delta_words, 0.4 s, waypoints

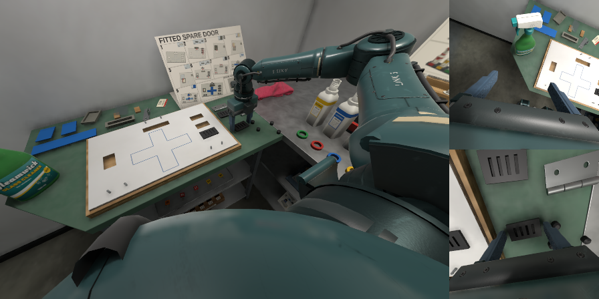R 67 407 489, 1 100 0, 83 0 56, 77. L -448 108 81, -30 88 36, 78 1 63, 105. Base. Head -31 49. Camera 418, 0 76 65, 100 0 0

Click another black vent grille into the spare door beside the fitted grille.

R down 1 away 1 tipaway 0 close 25 L right 0 B500500500
